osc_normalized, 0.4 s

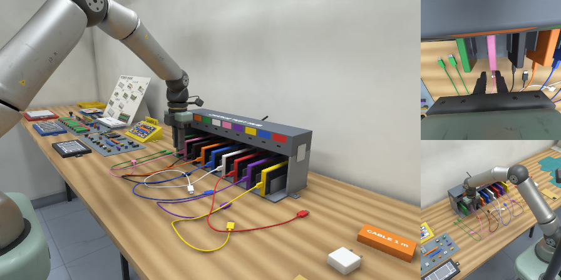R 590 153 68, 0 0 -100, 0 -100 0, 20. Base. Camera 89 -596 344, 63 73 -28, 76 -65 1

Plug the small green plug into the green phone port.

[-0.057, 0.420, 0.012, 0.001, -0.003, 0.089, 0.77, 0.000, 0.000, 0.000]
